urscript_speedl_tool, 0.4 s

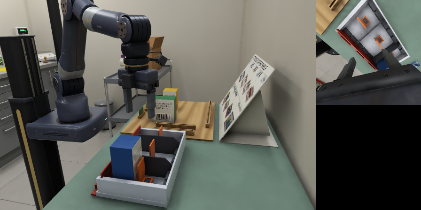R -59 223 615, 0 100 0, 79 -1 -62, 75. Base. Camera 1254, -1 32 95, 100 3 0

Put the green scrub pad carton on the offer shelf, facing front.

speedl(in_tool([0.245, -0.124, -0.001, 0.01, 0.00, 0.94]), a=5)
rq_move(82)
set_base([0.000, 0.000, 0.000])
